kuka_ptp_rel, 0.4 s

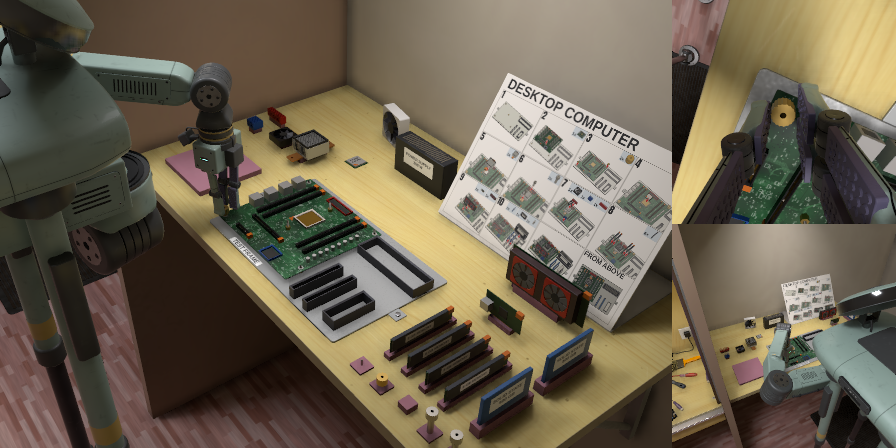R joints -104 110 77 139 67 83 -150, 488 148 895, 0 -1 -100, 91 41 0, 19. Torso joints 618. Base. Camera -71 -976 1761, 48 65 -60, 80 -59 0

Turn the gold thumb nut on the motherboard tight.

PTP_REL {A1 -0.18, A2 0.05, A3 0.11, A4 -0.01, A5 -0.05, A6 -0.42, A7 -1.49}
GRIP(11.0)
